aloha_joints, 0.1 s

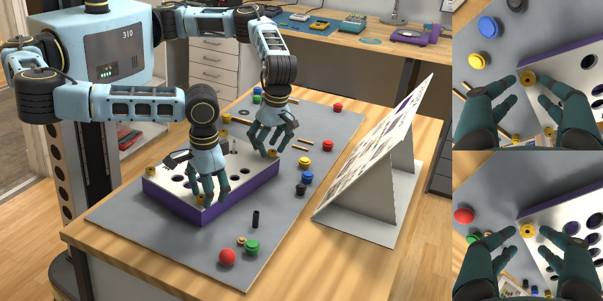R joints 96 29 -97 75 -83 83 68, 568 -134 86, 3 8 -100, -92 39 0, 35, tips 18 -25 131, 19 26 131, -19 25 131, -19 -26 131. L joints 99 22 -102 68 -77 89 -67, 552 124 87, -8 3 -100, -37 -93 0, 35, tips 19 25 131, 19 -25 131, -19 -25 131, -19 25 131. Torso joints 658. Base. Camera 1082 -743 679, -52 68 -52, 78 63 3
[1.727, 0.381, -1.788, 1.193, -1.344, 1.554, -1.161, 0.31, 0.019, 0.025, 0.131, 0.019, -0.025, 0.131, -0.019, -0.025, 0.131, -0.019, 0.025, 0.131, 1.669, 0.510, -1.686, 1.301, -1.441, 1.451, 1.180, 0.31, 0.018, -0.025, 0.131, 0.019, 0.026, 0.131, -0.019, 0.025, 0.131, -0.019, -0.026, 0.131, 0.658, 0.000, 0.000, 0.000]

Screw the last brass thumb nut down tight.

[1.730, 0.381, -1.795, 1.192, -1.301, 1.518, -0.566, 0.31, 0.019, 0.025, 0.131, 0.019, -0.025, 0.131, -0.019, -0.025, 0.130, -0.019, 0.025, 0.130, 1.663, 0.510, -1.680, 1.300, -1.408, 1.485, 0.568, 0.31, 0.018, -0.025, 0.131, 0.019, 0.026, 0.131, -0.019, 0.025, 0.131, -0.019, -0.025, 0.131, 0.658, 0.000, 0.000, 0.000]
